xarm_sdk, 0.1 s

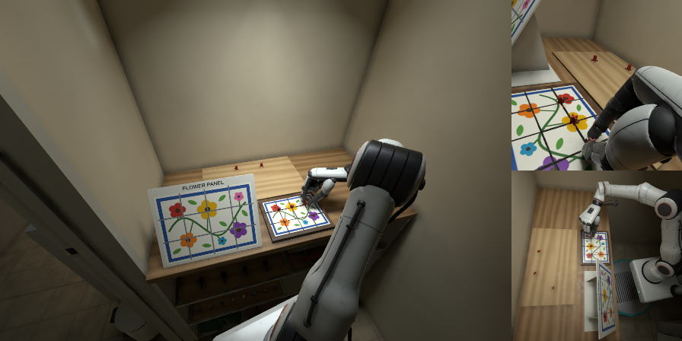R 455 -299 912, -5 44 -90, 82 53 22, 0, tips 21 53 177, 23 79 178, 10 64 89, -15 61 79, -31 59 72. Base. Camera 20 121 1517, 72 -30 -62, -39 -92 0
arm.set_servo_cartesian([454.5, -299.3, 911.9, 166.3, -22.6, 128.6])
arm.set_gripper_position(0)
arm.move_thumb(21.1, 53.0, 177.2)
arm.move_index(22.8, 78.9, 178.3)
arm.move_middle(9.6, 63.6, 89.1)
arm.move_ring(-14.6, 61.0, 79.3)
arm.move_little(-31.3, 59.2, 72.0)
base.move(0.0, 0.0, 0.0)

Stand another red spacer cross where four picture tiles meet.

arm.set_servo_cartesian([454.8, -298.5, 911.5, 166.2, -22.6, 128.6])
arm.move_thumb(21.8, 65.6, 173.5)
arm.move_index(24.8, 64.3, 173.3)
arm.move_middle(9.5, 62.7, 89.7)
arm.move_ring(-15.0, 61.4, 78.9)
arm.move_little(-30.7, 59.1, 72.0)
